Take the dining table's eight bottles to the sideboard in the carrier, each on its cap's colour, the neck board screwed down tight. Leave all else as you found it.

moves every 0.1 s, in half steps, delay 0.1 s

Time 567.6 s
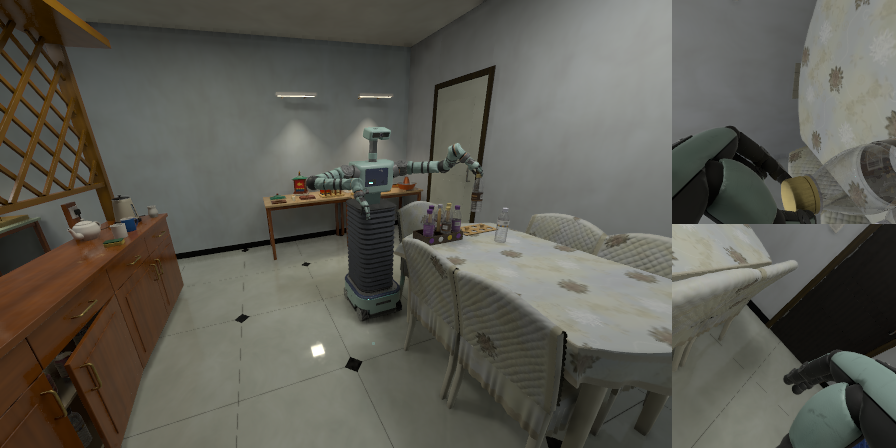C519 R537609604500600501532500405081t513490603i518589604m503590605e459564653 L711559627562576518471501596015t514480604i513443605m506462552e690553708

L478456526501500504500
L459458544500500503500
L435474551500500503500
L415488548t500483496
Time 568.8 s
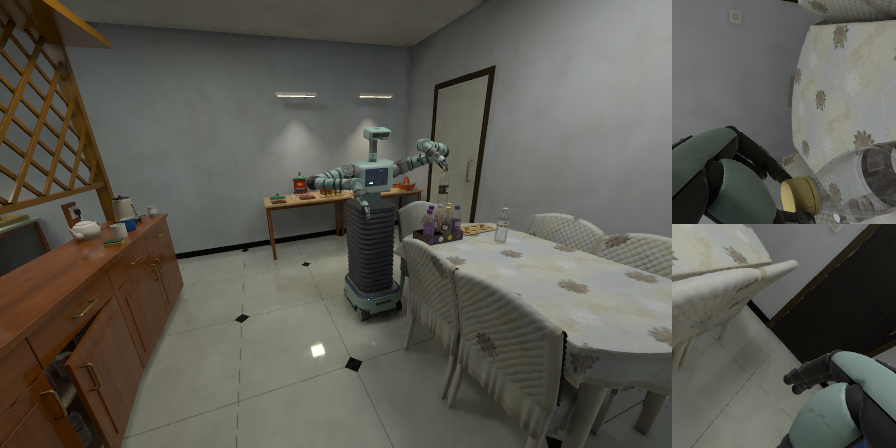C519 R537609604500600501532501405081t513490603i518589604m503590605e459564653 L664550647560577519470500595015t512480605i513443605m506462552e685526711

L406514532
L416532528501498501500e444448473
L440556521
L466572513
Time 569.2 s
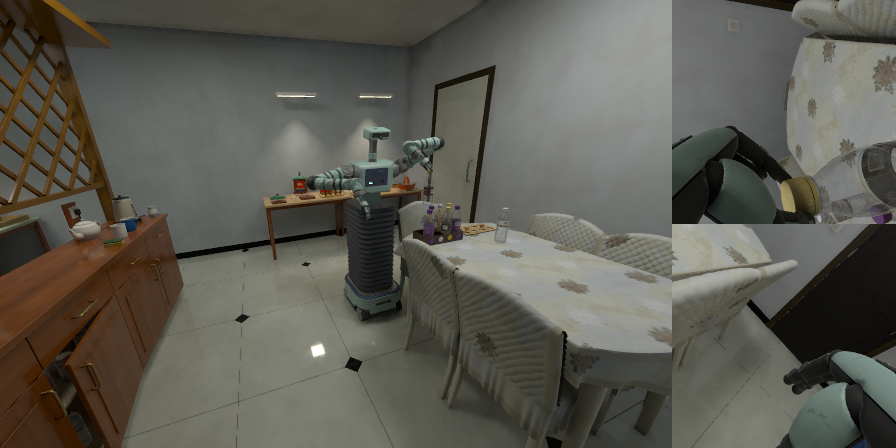C519 R536609604500600501532501405081t513490603i518589604m503590605e459564653 L644554653560578520469500595015t512480605i513443605m506462552e674511706

L486580508
L498582504e504542466
L501582504500500503500e506550466
L501582504e505552468
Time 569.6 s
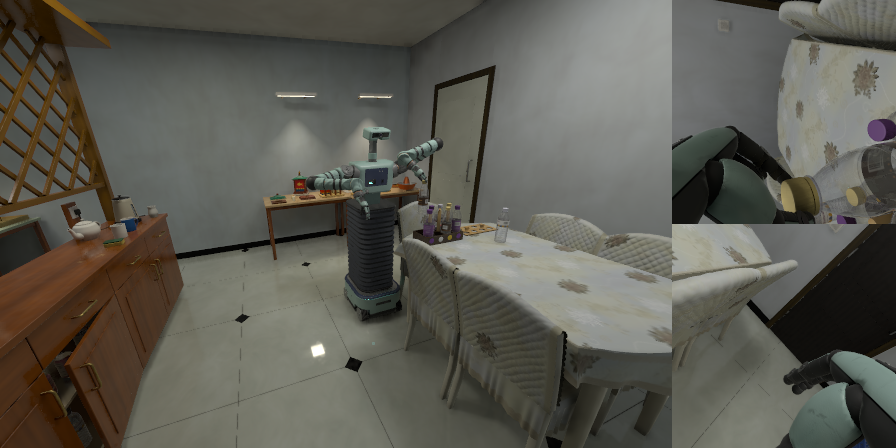C519 R536609604500600501532501405081t513490603i518589604m503590605e459564653 L639572655560578520469499595015t512480605i513443605m506462552e671515699

L500578503e504554469
L498572504e501550472
L500554503e499542479
L501536504
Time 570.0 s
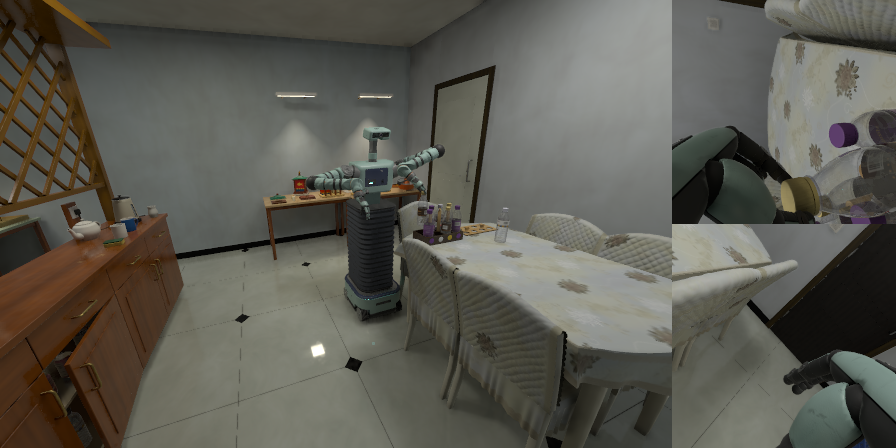C519 R536609604500600501532500405081t513490603i518589604m503590605e459564653 L639590655559578520469499595015t512480605i513443605m506462552e671526692

L501518504
hold
hold
hold
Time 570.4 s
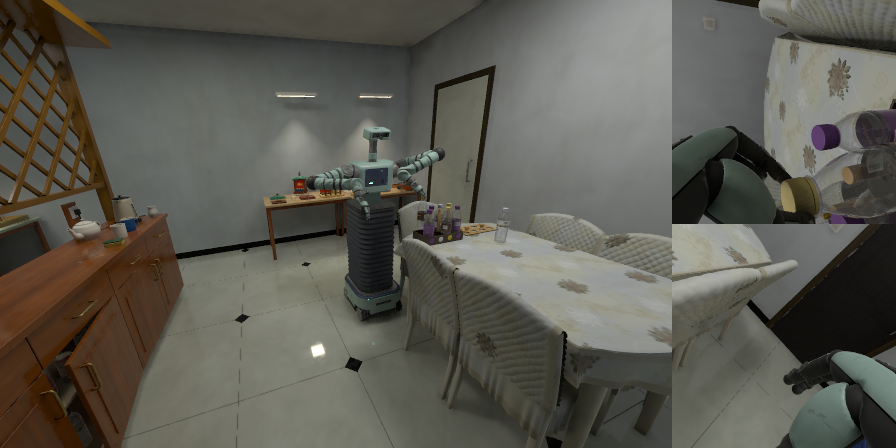C519 R537609604500600501532500405081t513490603i518589604m503590605e459564653 L639595655559578520469499595015t512480605i513443605m506462552e671530690

hold
hold
L503498503
hold
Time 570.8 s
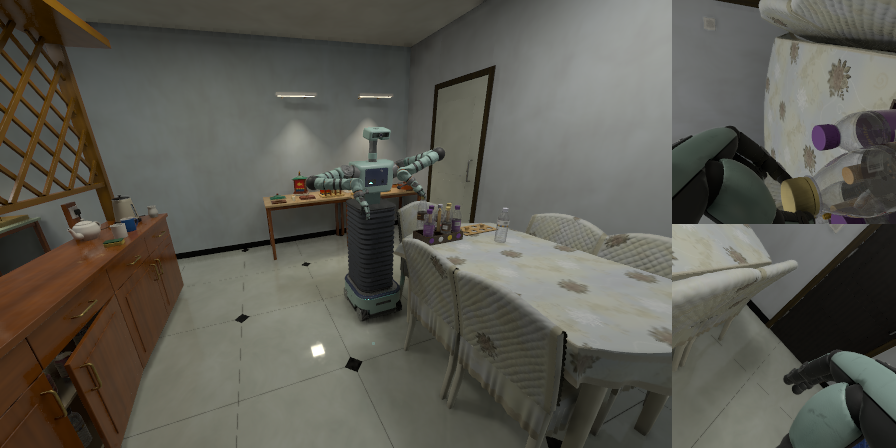C519 R536609604500600501532501405081t513490603i518589604m503590605e459564653 L639595655559578520469499595015t512480605i513443605m506462552e671530690

L503496503
hold
hold
L499510501
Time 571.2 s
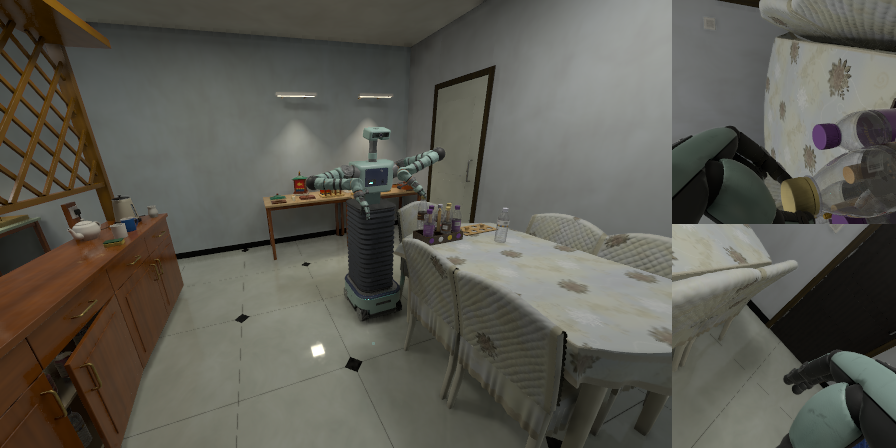C519 R536609604500600501532500405081t513490603i518589604m503590605e459564653 L639595655559578520469499595015t512480605i513443605m506462552e671530690

L499522501
L500526500
L500526500
L499530501
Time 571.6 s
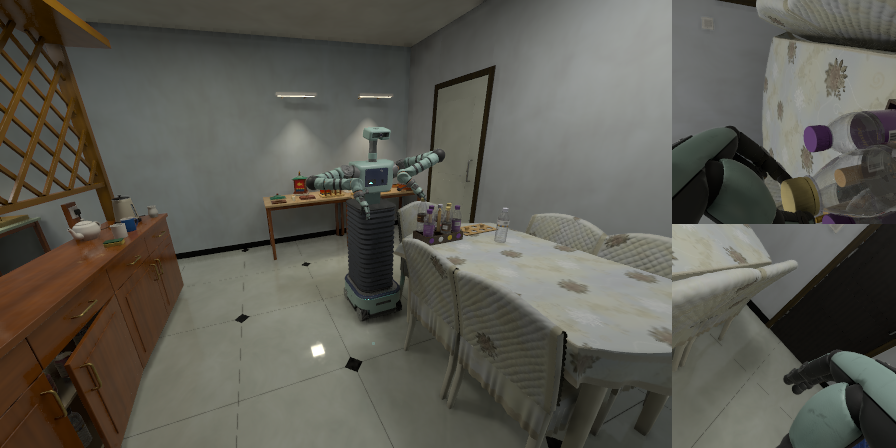C519 R536609604500600501532501405081t513490603i518589604m503590605e459564653 L639599655559578520469499595015t512480605i513443605m506462552e671533688

L500534503
L500538503e502540490
L500540503
L501536501
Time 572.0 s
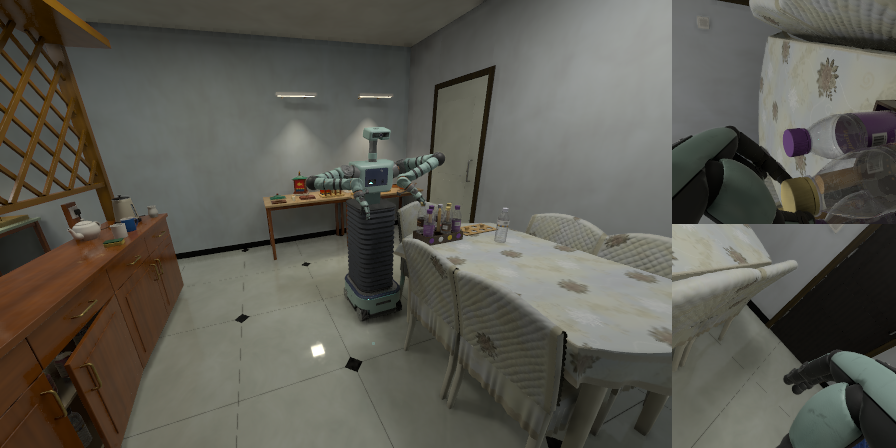C519 R536609604500600501532500405081t513490603i518589604m503590605e459564653 L638609654559578520469499595015t512480605i513443605m506462552e670541685

L501526501
L501512504
L501502504t502487497i502512497
Lt500496499i500504499
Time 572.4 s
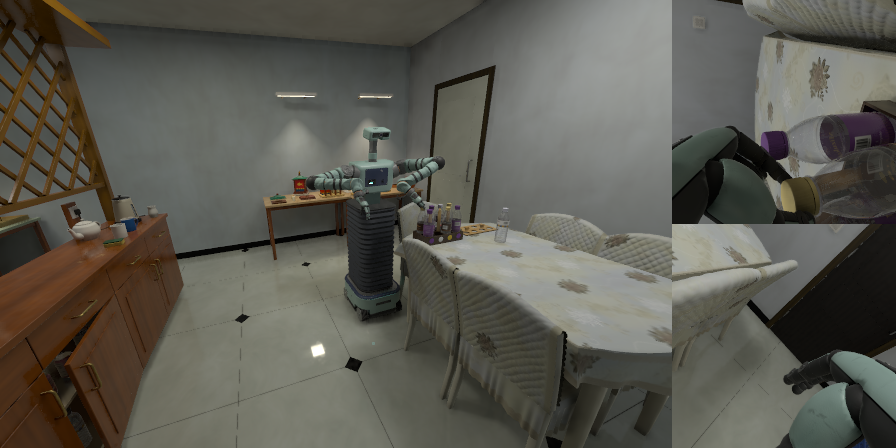C519 R537609604500600501532501405081t513490603i518589604m503590605e459564653 L639614654559578520469499595015t512480605i513443605m506462552e670544685

Lt500501500i500499500
Lt500501500i500499500
Lt500502500i500498500
Lt500502500i500498500
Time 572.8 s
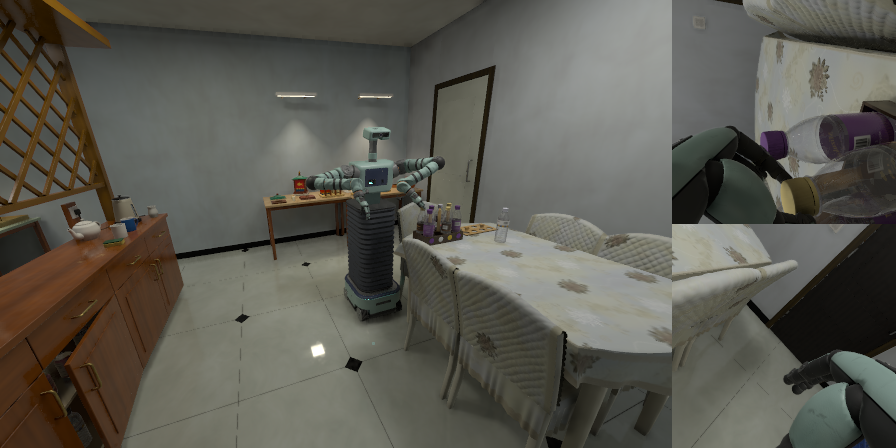C519 R536609604500600501532501405081t513490603i518589604m503590605e459564653 L639614654559578520469499595018t512482605i513441605m506462552e670544685

Lt500506500i500495500m500500502
Li500494500m500501505
Lm500502506
Lm500501506
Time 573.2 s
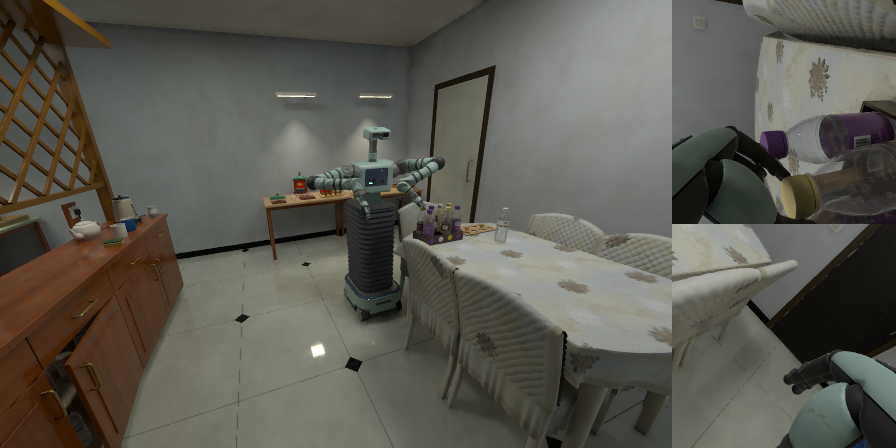C519 R536609604500600501532500405081t513490603i518589604m503590605e459564653 L639614654559578520469499595025t512487605i512435605m506463556e670544685

Lm500500505
L500498503
hold
Lm500500501
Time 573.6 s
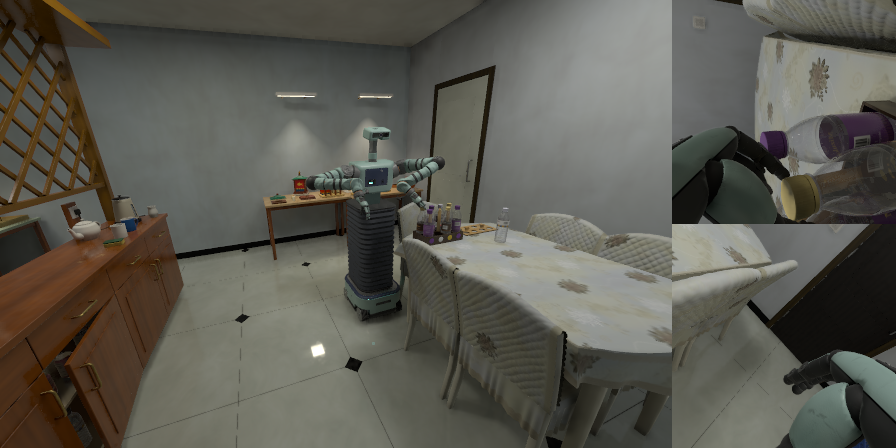C519 R536609604500600501532501405081t513490603i518589604m503590605e459564653 L639614654559578520469499595027t512488605i512434605m505464561e670544685

hold
hold
hold
L500480503
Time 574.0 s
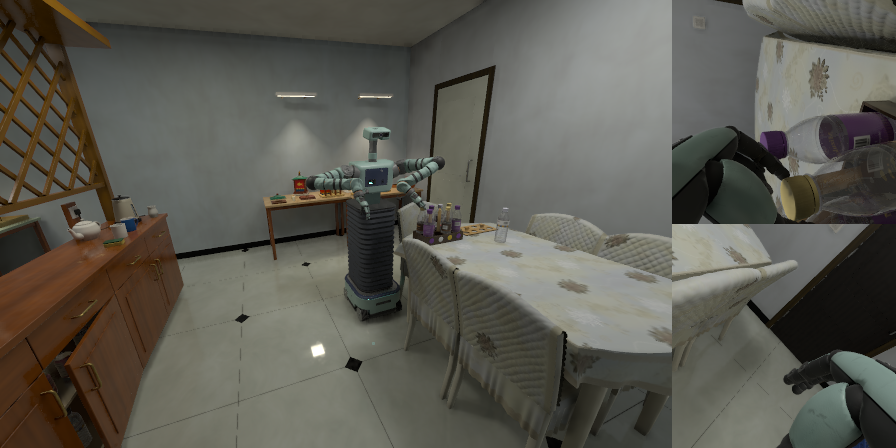C519 R536609604500600501532500405081t513490603i518589604m503590605e459564653 L639614654559578520469499595027t512488605i512434605m505464562e670544685

L503462503
L506444503499498501500
L513434502497496503500t500501500i500498500e516462523
L534442501490490507500
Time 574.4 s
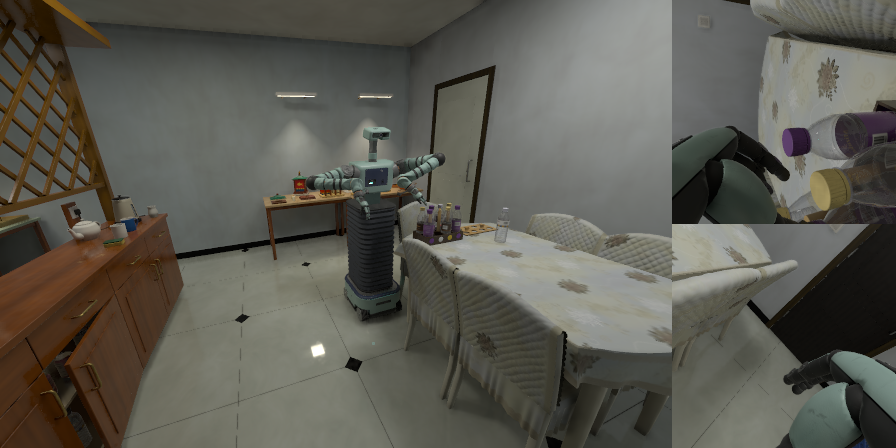C519 R536609604500600501532501405081t513490603i518589604m503590605e459564653 L639605654558579520468500595027t512488605i512434605m505464562e671538687

L558458497481484509500
L571476496479482509500
L575490498477480511500
L574496499478480512500t501500500
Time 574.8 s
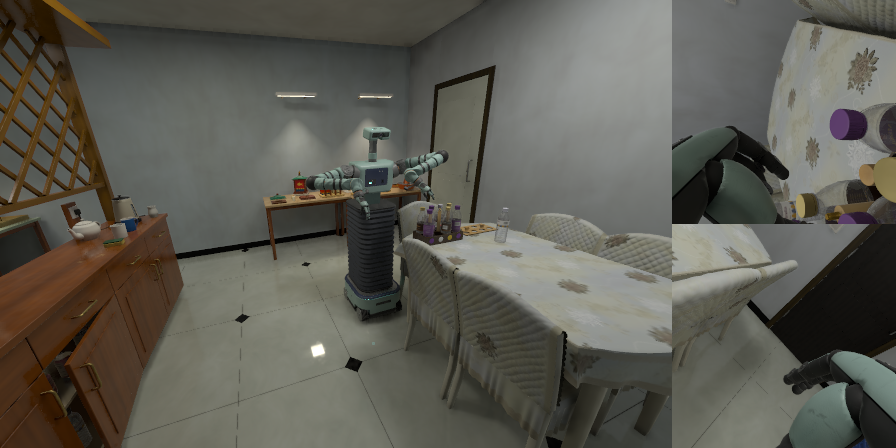C519 R537609604500600501532500405081t513490603i518589604m503590605e459564653 L652598653550585515456509590028t512489605i512432605m505464562e681535698

L567498497478482512500
L552498497483486508500
L535496499487490504500
L518496502
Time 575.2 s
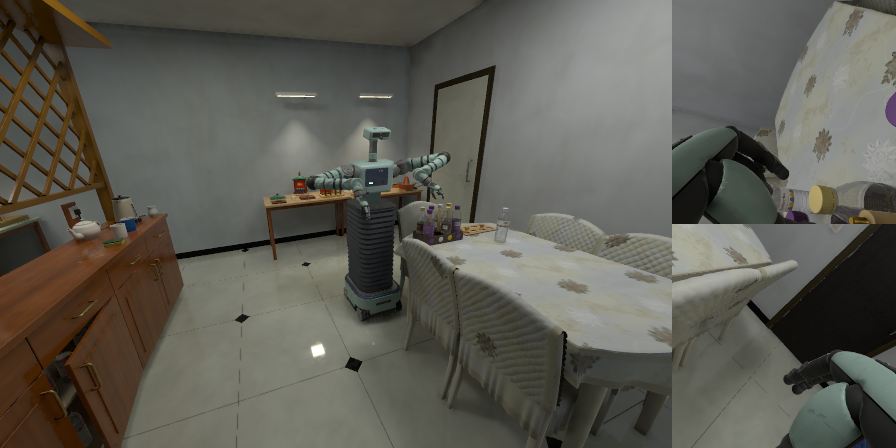C519 R537609604500600501532500405081t513490603i518589604m503590605e459564653 L665598652541591509445517581028t513489605i512432605m505464562e690538711

hold
L499498501499500501500
hold
L500498503500500500500
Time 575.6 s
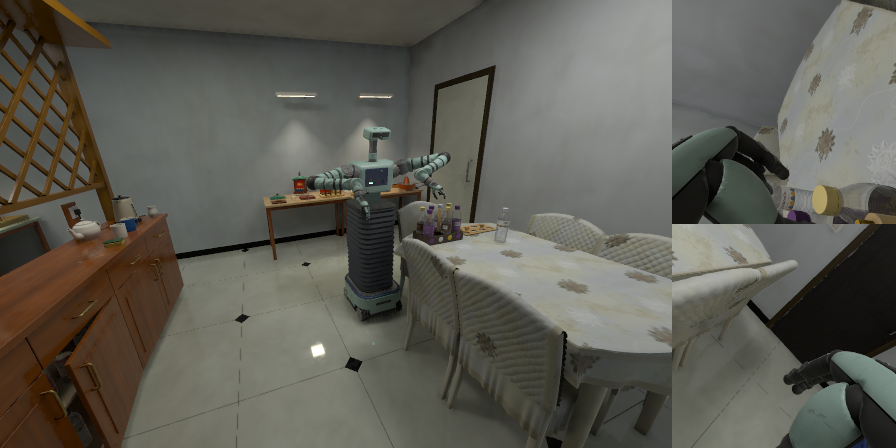C519 R537609604500600501532501405081t513490603i518589604m503590605e459564653 L666598652540591507443519580028t513489605i512432605m505464562e691539713

hold
L503498494497496503500e503514497
L511500473488490514500e506522500
L525502448477480525500e506532503
L547500425467470535500e511544509
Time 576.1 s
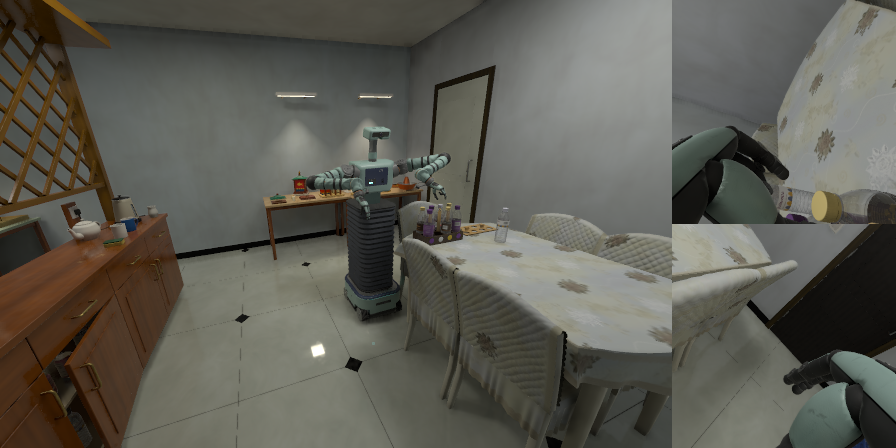C519 R537609604500600501532500405081t513490603i518589604m503590605e459564653 L667598649536593505440519577028t513489605i512432605m505464562e691541713

L576496408455460543500e514556514
L614492408445452547500e514566520
L657492422441448545500e515574530
L699494454438444540500e513572537
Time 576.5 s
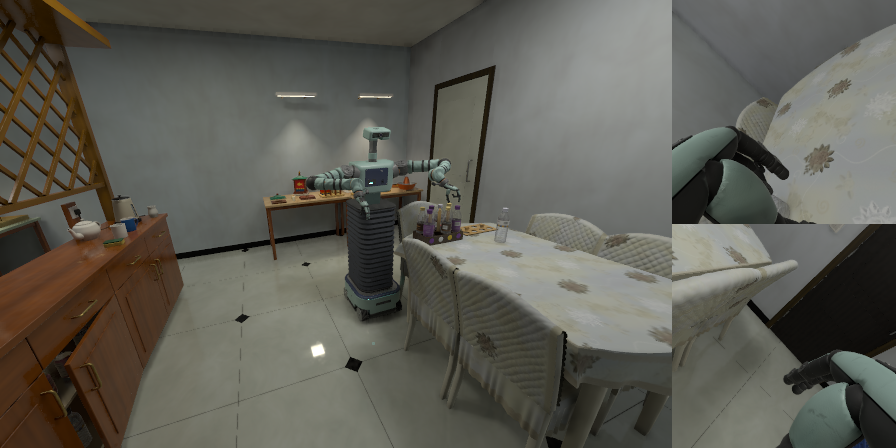C519 R536609604500600501532501405081t513490603i518589604m503590605e459564653 L683598629508598481415516549028t513489605i512432605m505464562e694553716

L728502495440440530500e512570547
L735510541447442520500e509562550
L719520576456448512500e506554550
L686522593463454505500e503544544
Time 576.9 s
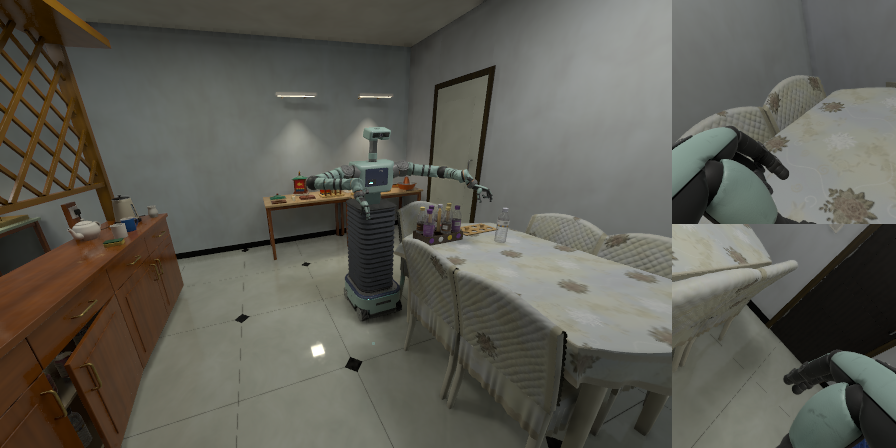C519 R537609604500600501532500405081t513490603i518589604m503590605e459564653 L736599627503580441400503499028t513489605i512432605m505464562e697569728

L639518588475464499500e499534534
L585512566486476497500e500522520
L536504532493488498500
hold
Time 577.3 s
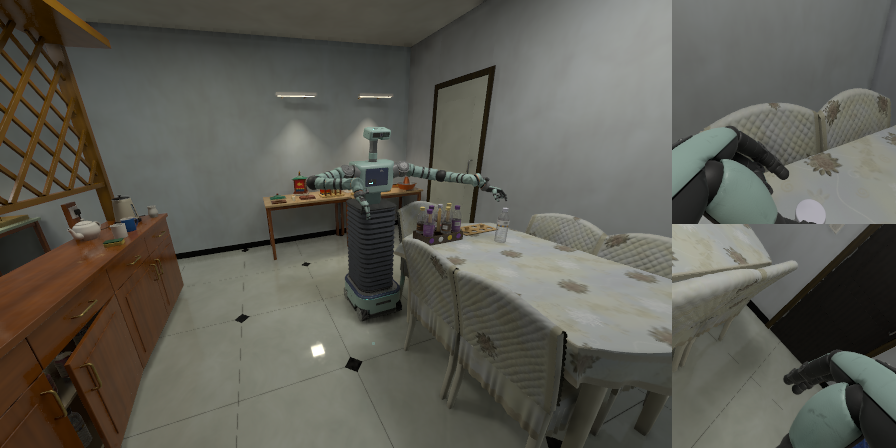C519 R537609605500600500532500405081t513490603i518589604m503590605e459564653 L762603642516570431403500477028t513489605i512432605m505464562e697574734

L499496501
hold
hold
hold
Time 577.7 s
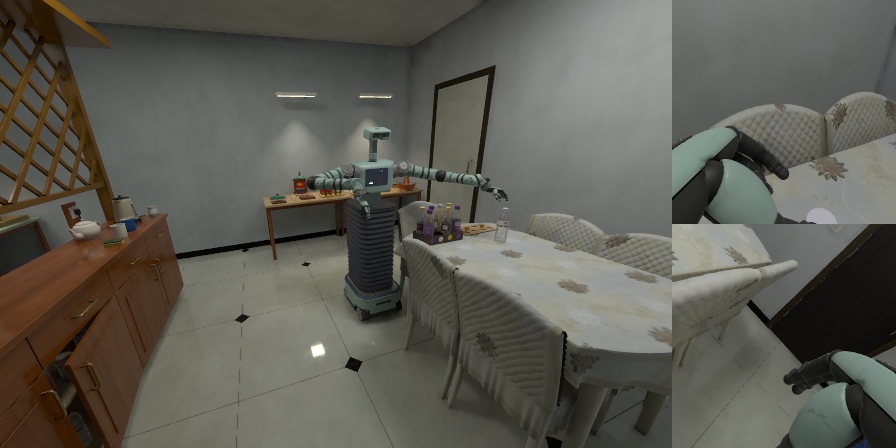C519 R537609604500600501532501405081t513490603i518589604m503590605e459564653 L763603643517570430403500476028t513489605i512432605m505464562e697574734

hold
L496496501
hold
L496494501
hold
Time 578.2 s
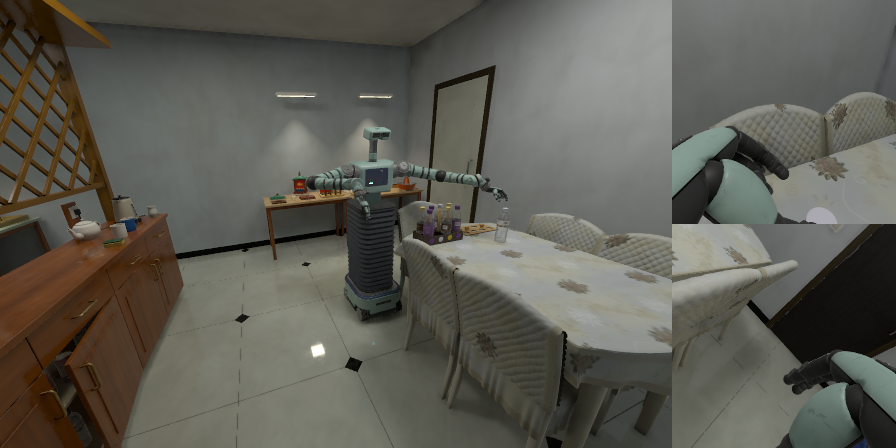C519 R537609604500600501532501405081t513490603i518589604m503590605e459564653 L763603643517570430403500476028t513489605i512432605m505464562e697574734

hold
L499510499
L499524496
L499530490
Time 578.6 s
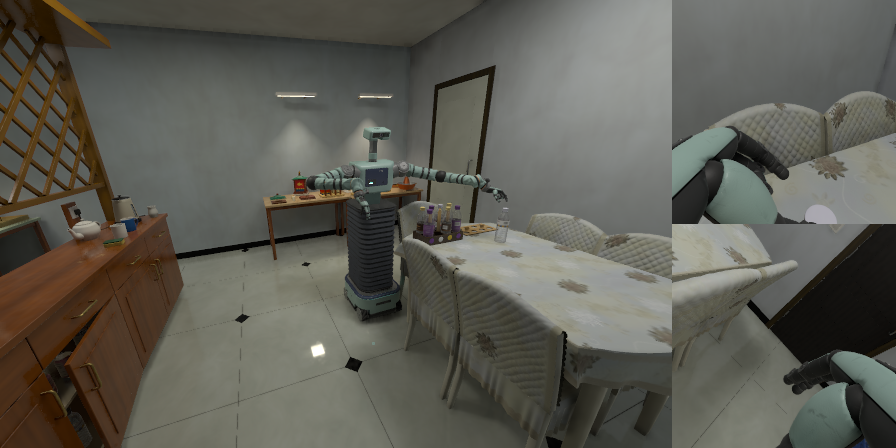C519 R537609604500600501532500405081t513490603i518589604m503590605e459564653 L763605643517570430403500476028t513489605i512432605m505464562e697574734

L502530484
L503530480
L503528480
L503522483
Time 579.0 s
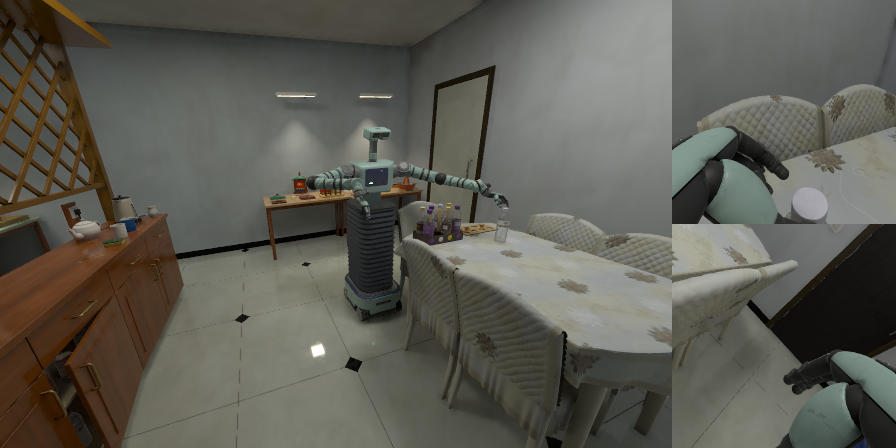C519 R537609604500600501532501405081t513490603i518589604m503590605e459564653 L764612639517570430403499476028t513489605i512432605m505464562e695578728

L502516487
L500506494
L499500501
hold
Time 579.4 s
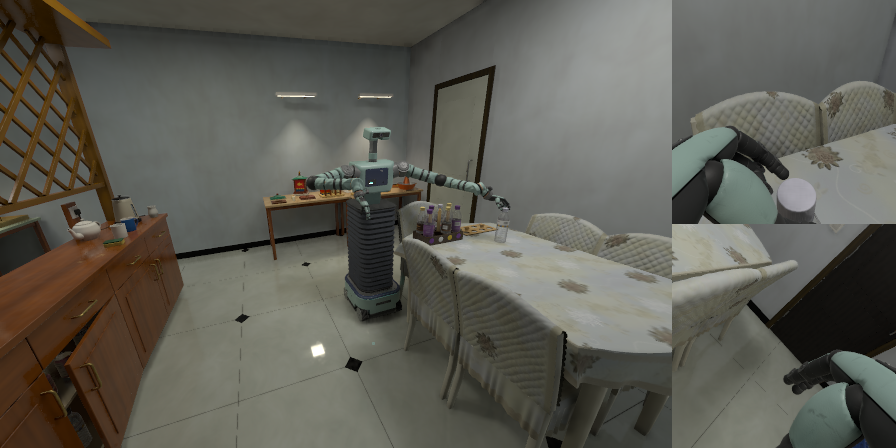C519 R537609604500600501532501405081t513490603i518589604m503590605e459564653 L765616636517570430403500476028t513489605i512432605m505464562e693580723

Lt500497500i500503500
Lt500495500i500505500
Li500505500
Lt499495500i500505500
Lt499496500i500505500
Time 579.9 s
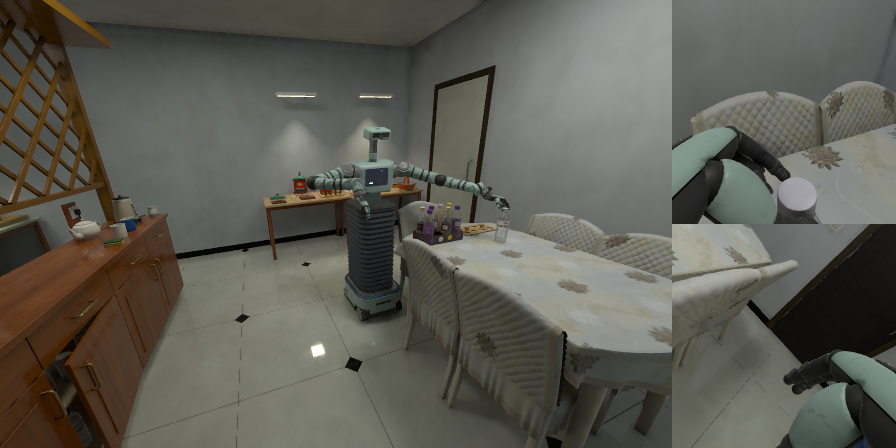C519 R537609604500600501532501405081t513490603i518589604m503590605e459564653 L764616636517570430403500476022t513485605i512437605m505464562e693580723

Lt500496500i500505500
Lt500495500i500505500
Lt500495500i500505500
Lt501497499i501503499
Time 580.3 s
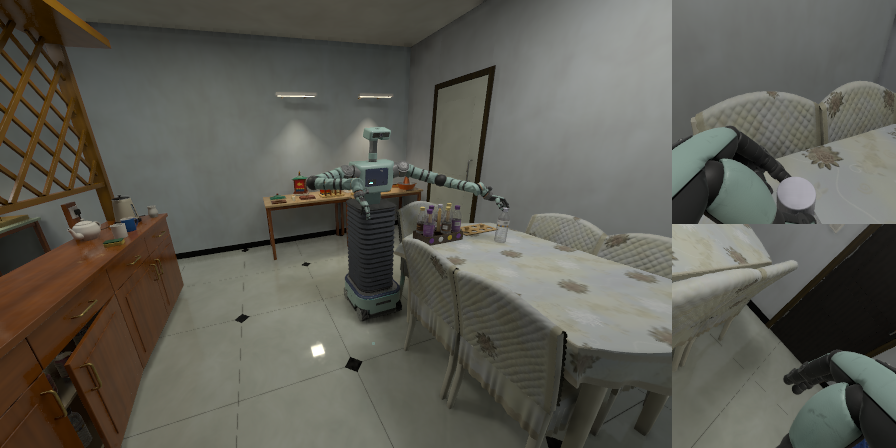C519 R537609604500600501532500405081t513490603i518589604m503590605e459564653 L764616636517570430403500476017t512482605i512441605m506464562e693580723

Lt501493498i501508498m500500498
Lt501488497i502512497m500500497
hold
Lt501487497i502512497m500500497
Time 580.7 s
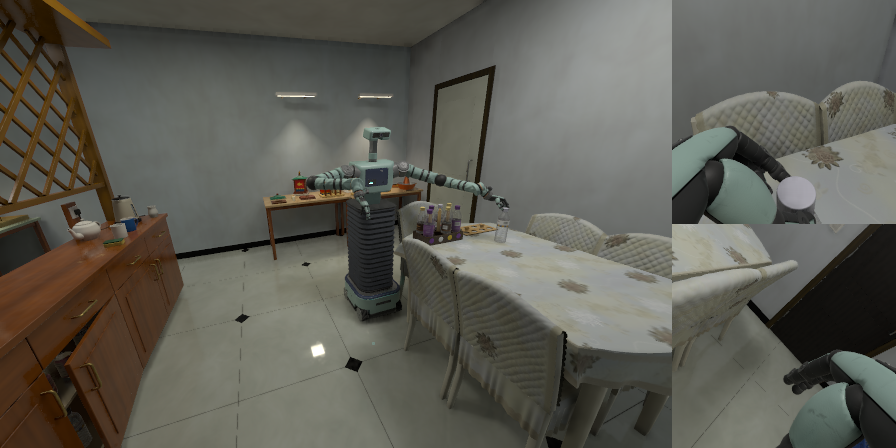C519 R537609604500600501532501405081t513490603i518589604m503590605e459564653 L764616636517570430403500476015t513481604i513442605m506464560e693580723

Lm500500497
Li501512497
Lm500500497
hold
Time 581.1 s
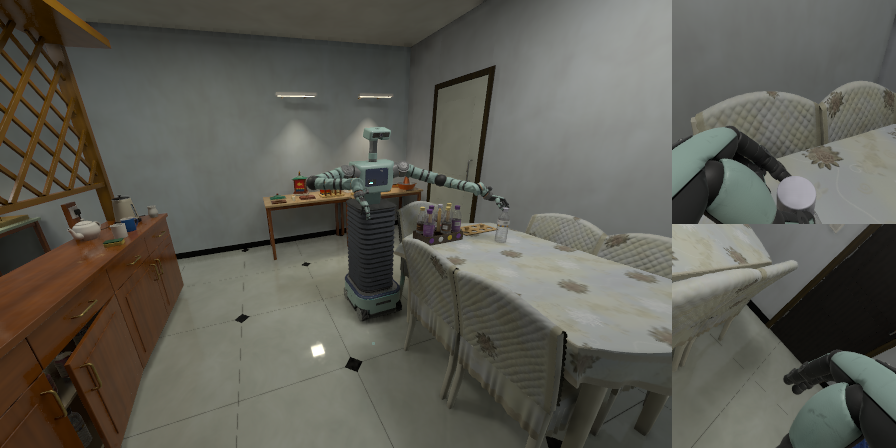C519 R537609604500600501532500405081t513490603i518589604m503590605e459564653 L764616636517570430403500476014t513480604i513442605m506464557e693580723

hold
Lm500499498
L497492503
L497476503500504500500
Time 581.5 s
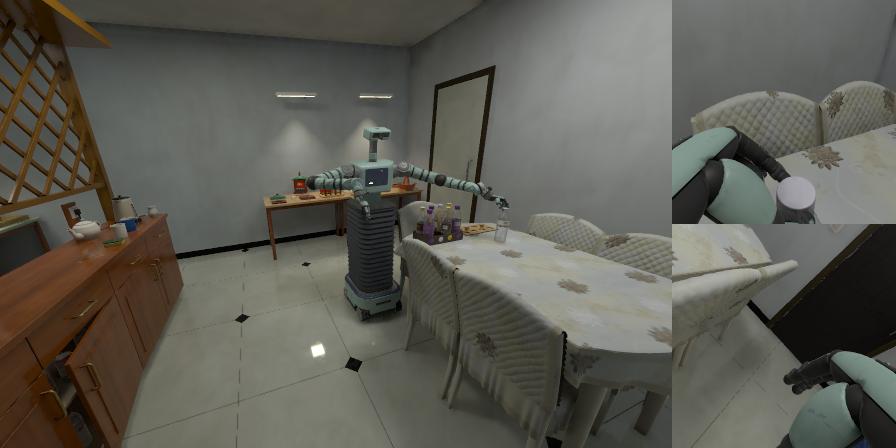C519 R537609604500600501532501405081t513490603i518589604m503590605e459564653 L764616636517570430403500476015t513480604i513442605m506463554e693580723

L499456501500508500500
L499432501500514500500
L497410503499518499500
L490398504499522499500
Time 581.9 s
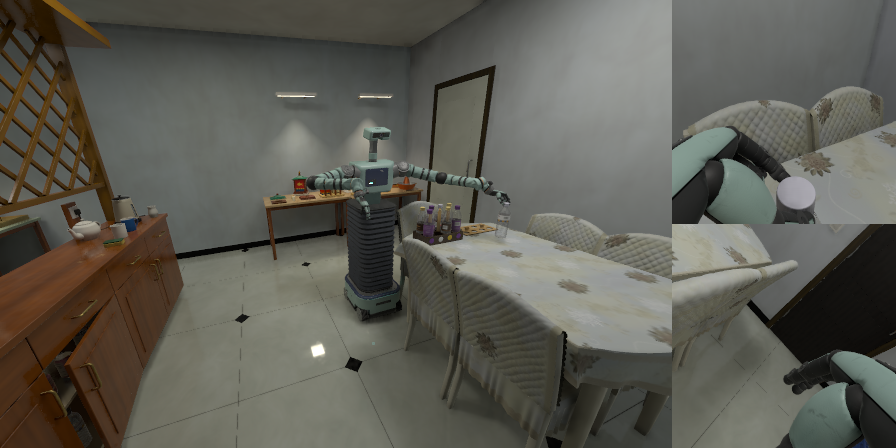C519 R537609604500600501532501405081t513490603i518589604m503590605e459564653 L764605636512570429401500483015t513480604i513442605m506463553e695576725

L479396504500526500500e515450522
L464398506500530500500e515450527
L452404507500534500500
L438414507500536500500
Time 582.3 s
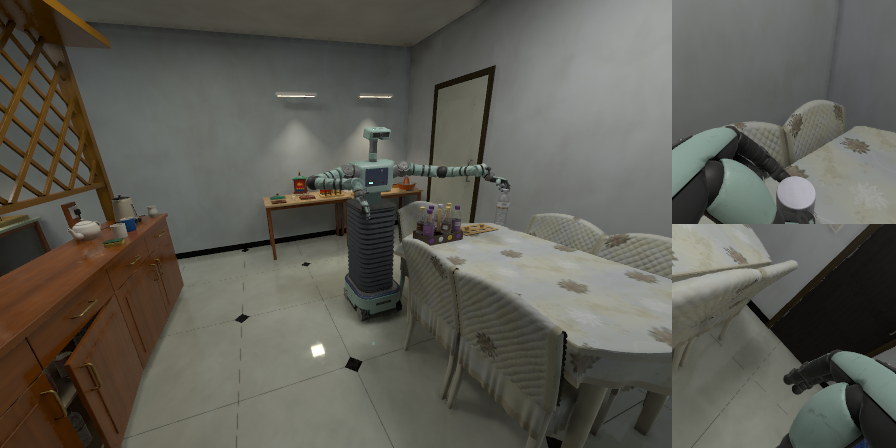C519 R537609604500600501532501405081t513490603i518589604m503590605e459564653 L757581637495570429400500507015t513480604i513442605m506463553e698564734

L426424507500536500500
L416434508499536501500
L409444509499538501500
L405454511501538501500
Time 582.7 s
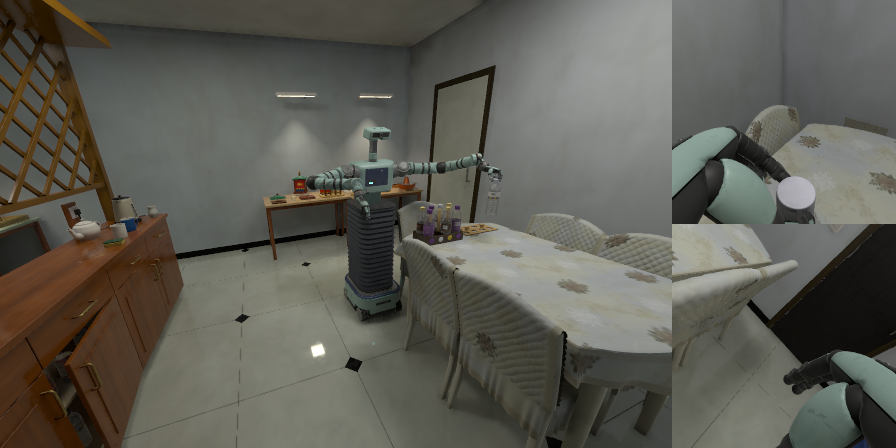C519 R537609604500600501532501405081t513490603i518589604m503590605e459564653 L741568638479570431405501531015t513480604i513442605m506463553e699559740

L404460509501536501500
L402462508499536501500
L402460508499536501500
L401460509501538501500
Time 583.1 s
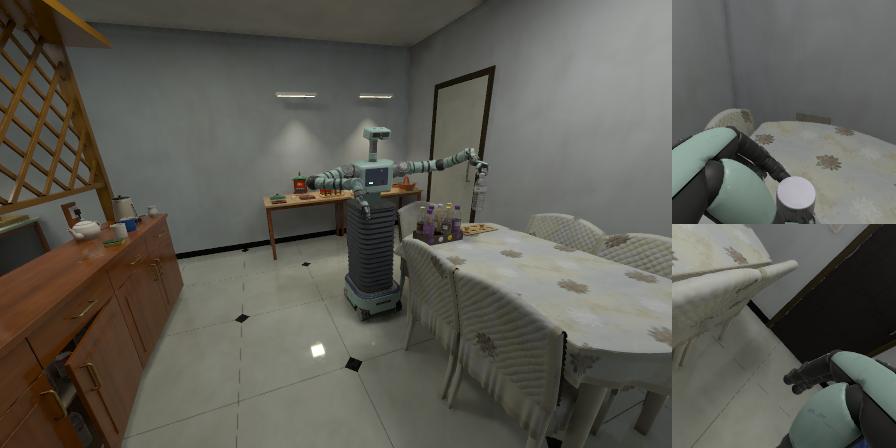C519 R537609604500600501532501405081t513490603i518589604m503590605e459564653 L719559640461570440417501555015t513480604i513442605m506463553e700554747

L401460509501538501500
L402460508500536503500
L402460508500536503500
L402460508500536500500
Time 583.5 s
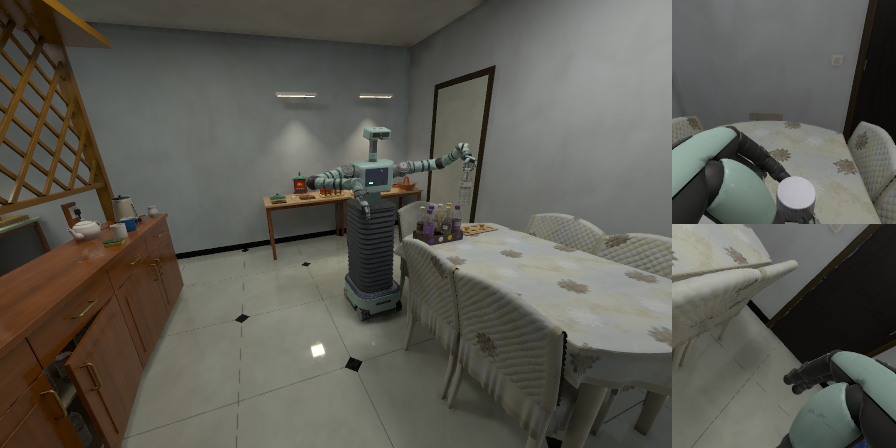C519 R537609604500600501532501405081t513490603i518589604m503590605e459564653 L697551641446570453435500576015t513480604i513442605m506463553e699551748

L401462506500536500500
L401474506500536503500
L401494506500536503500
L416528505500532500500
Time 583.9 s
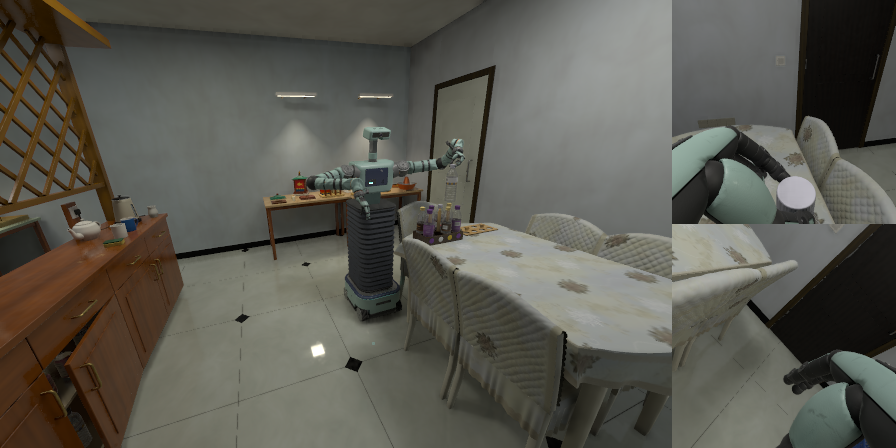C519 R537609604500600501532501405081t513490603i518589604m503590605e459564653 L675545643436570470458500591015t513480604i513442605m506463553e699551743

L438560504501524501500
L463578505500514503500
L484584504
L497586503500502500500
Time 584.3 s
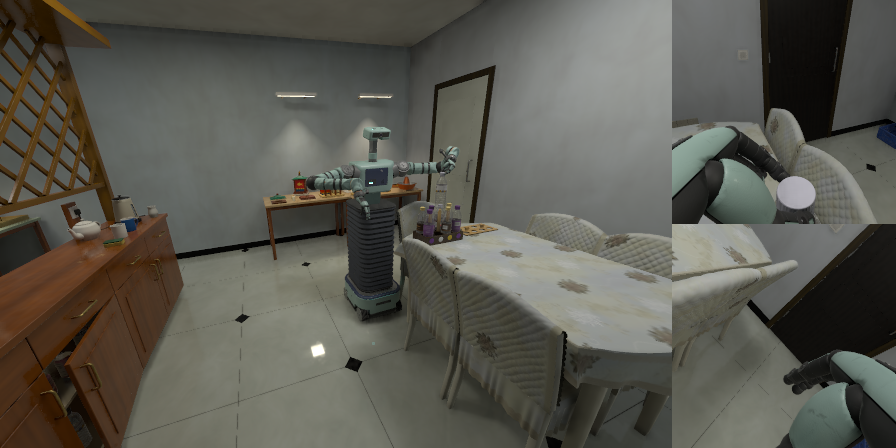C519 R537609604500600501532501405081t513490603i518589604m503590605e459564653 L663559644432570480472500596015t513480604i513442605m506463553e699558742

L500586503
L499584501
L499584501e493554510
L499582501e490556507
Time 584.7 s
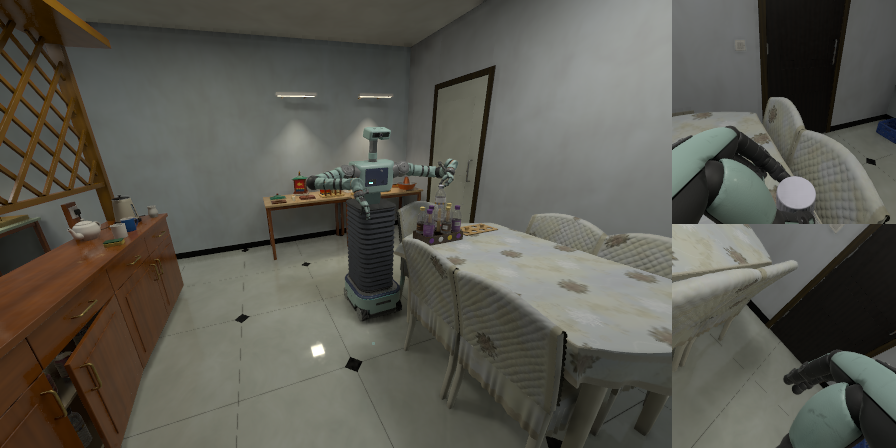C519 R537609604500600501532500405081t513490603i518589604m503590605e459564653 L663579644431570480472500596015t513480604i513442605m506463553e699568745

L500576503
L500558503
L499538501
L497518503
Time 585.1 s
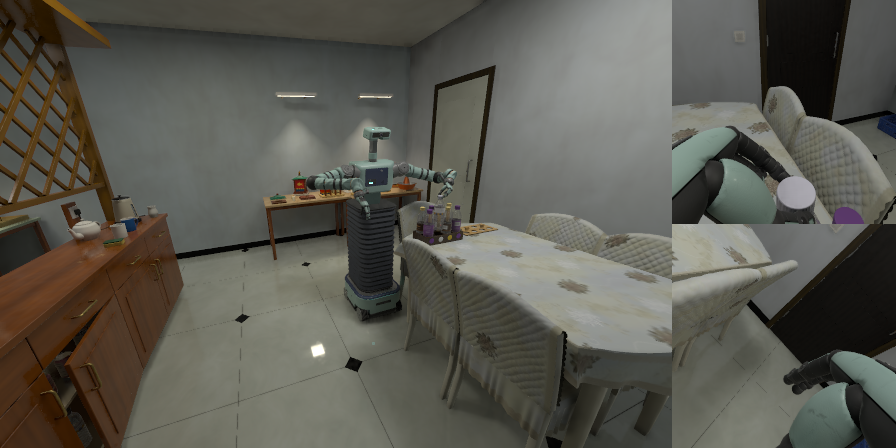C519 R537609604500600501532501405081t513490603i518589604m503590605e459564653 L663596644431570480472500596015t513480604i513442605m506463553e696580747

hold
hold
hold
hold
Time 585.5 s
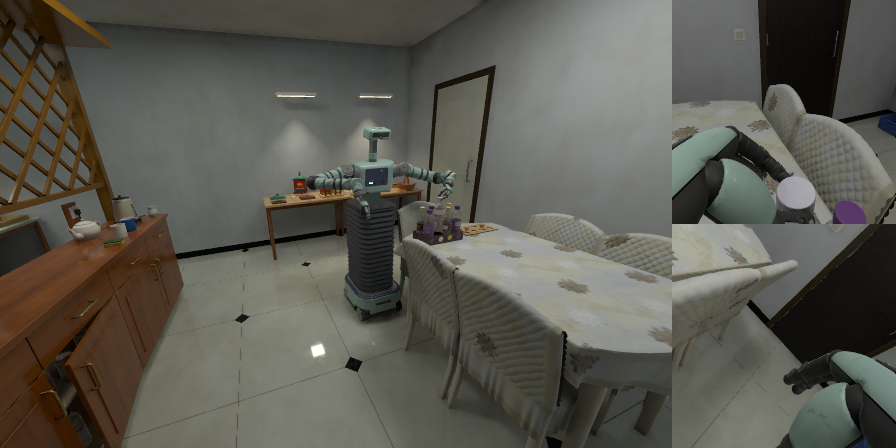C519 R537609604500600501532500405081t513490603i518589604m503590605e459564653 L663596644431570480472500596015t513480604i513442605m506463553e696580747

hold
hold
hold
hold
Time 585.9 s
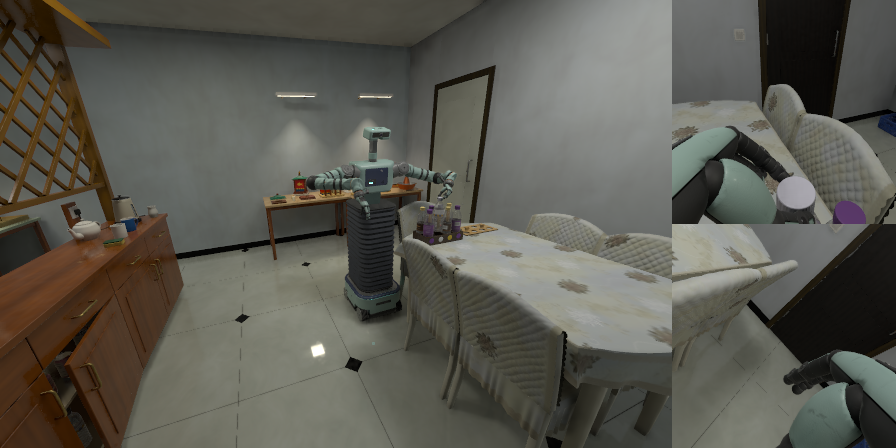C519 R537609604500600501532501405081t513490603i518589604m503590605e459564653 L663596644431570480472500596015t513480604i513442605m506463553e696580747

L501508501499500499500
L501520501497500497500
L500524500
L499526501
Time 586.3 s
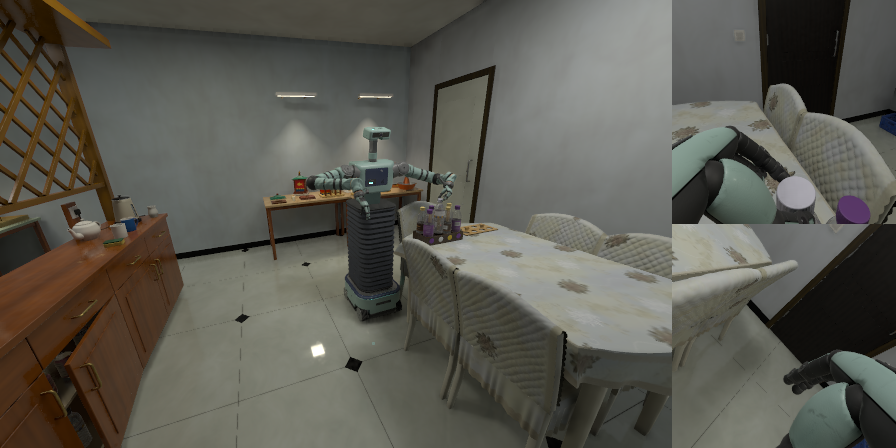C519 R537609604500600501532501405081t513490603i518589604m503590605e459564653 L664600644432571480472501596015t513480604i513442605m506463553e696581748

L499528501
L500532503
L500538503
L499538501
